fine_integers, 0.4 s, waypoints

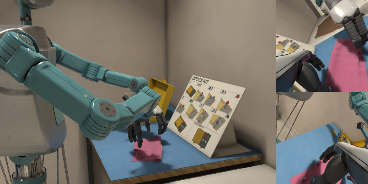R 419 -6 58, 1 0 -100, -24 97 0, 54, tips 15 13 125, 21 81 126, 4 81 126. L 522 110 60, 0 -2 -100, -59 81 -2, 53, tips 15 -13 125, 21 -81 126, 4 -81 125. Base. Camera 249 -1112 480, 16 97 -19, 98 -17 -3
41928,-625,5829,-3822,31101,-61,5367,1508,1260,12456,2095,8115,12569,397,8140,12569,52243,11024,5998,9685,-29829,277,5337,1509,-1266,12453,2148,-8081,12573,449,-8126,12542,0,0,0

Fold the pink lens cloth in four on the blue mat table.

42220,1640,5653,-744,30632,108,5367,1513,1241,12456,2090,8090,12584,401,8147,12565,52958,7855,5845,5220,-30928,103,5361,1515,-1243,12452,2144,-8103,12574,452,-8133,12537,-6,19,1
